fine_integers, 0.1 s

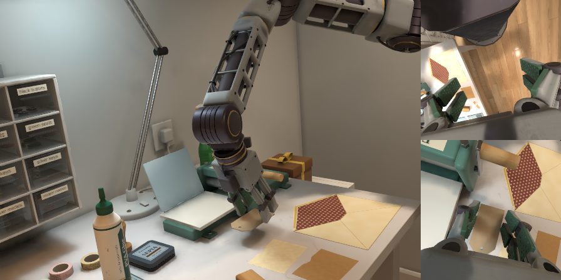R 521 -431 63, -43 0 -90, 0 100 -1, 55. L 352 -2 321, 0 0 -100, 0 100 0, 112. Camera 1187 75 444, -71 -66 -26, -66 75 -11
52074,-43100,6269,-60,-26988,62,5488,35226,-178,32063,-6,-31389,-32,11200

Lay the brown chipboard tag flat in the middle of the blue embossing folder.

51857,-46493,8700,-59,-26920,74,5144,35138,-68,32079,-4,-31402,-10,11200
